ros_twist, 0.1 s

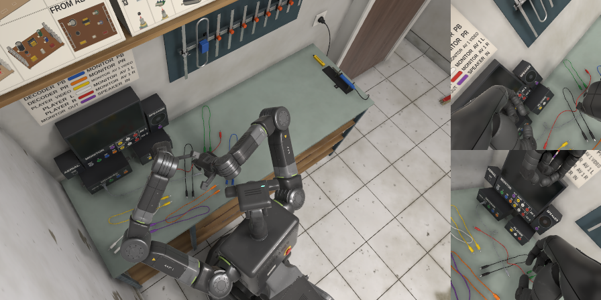R 400 -37 327, 0 0 -100, 100 0 0, 8, tips 18 31 106, 18 64 108, 7 43 74, -10 40 66, -22 39 60. L 501 48 427, 0 -1 -100, -87 50 0, 8, tips 18 -30 106, 18 -63 107, 6 -44 74, -10 -40 66, -22 -39 60. Base. Camera 35 351 1604, 26 -37 -89, -74 -67 6

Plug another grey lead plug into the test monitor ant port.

right_twist: {linear: {x: -0.005, y: -0.015, z: 0.001}, angular: {x: 0.00, y: 0.00, z: 0.00}}
right_gripper: {position: 0.008}
right_thumb: {thumb_x: 0.000, thumb_y: 0.000, thumb_z: 0.000}
right_index: {index_x: 0.000, index_y: 0.000, index_z: 0.000}
right_middle: {middle_x: 0.000, middle_y: 0.000, middle_z: 0.000}
right_ring: {ring_x: 0.000, ring_y: 0.000, ring_z: 0.000}
right_little: {little_x: 0.000, little_y: 0.000, little_z: 0.000}
left_twist: {linear: {x: -0.005, y: -0.016, z: 0.003}, angular: {x: 0.00, y: 0.00, z: 0.00}}
left_gripper: {position: 0.009}
left_thumb: {thumb_x: 0.000, thumb_y: 0.000, thumb_z: 0.000}
left_index: {index_x: 0.000, index_y: 0.000, index_z: 0.000}
left_middle: {middle_x: 0.000, middle_y: 0.000, middle_z: 0.000}
left_ring: {ring_x: 0.000, ring_y: 0.000, ring_z: 0.000}
left_little: {little_x: 0.000, little_y: 0.000, little_z: 0.000}
cmd_vel: {linear: {x: 0.005, y: -0.096}, angular: {z: -0.46}}
